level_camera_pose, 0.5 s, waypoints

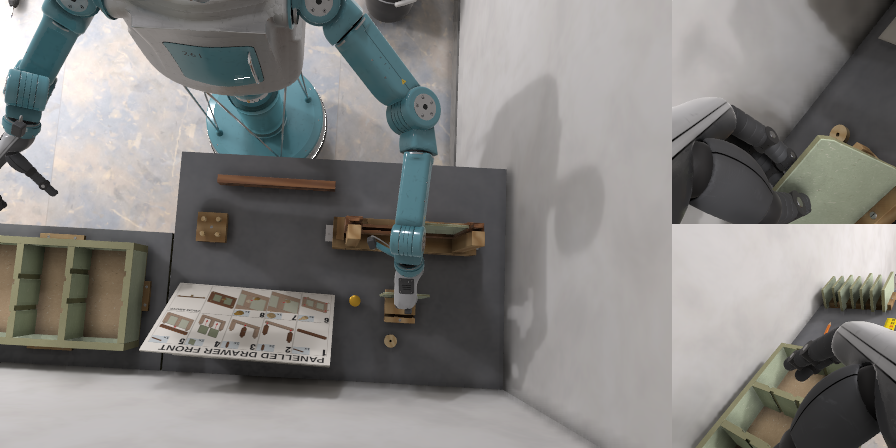R -629 1079 184, 25 55 -80, -97 13 -21, 96, tips 15 -12 123, 21 106 124, 4 106 125. L 178 1319 -14, 20 98 -7, 5 6 100, 7, tips 15 -36 125, 24 -58 126, 6 -58 126. Base. Camera 2244, 0 99 12, 100 0 0
R343770296525555420403513479096t500500500i500500500m500500500 L545830246520598493505506600007t500500500i500500500m500500500 B500500500

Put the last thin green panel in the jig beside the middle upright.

L545830246520598493505506600000t501487496i499507498m500507498
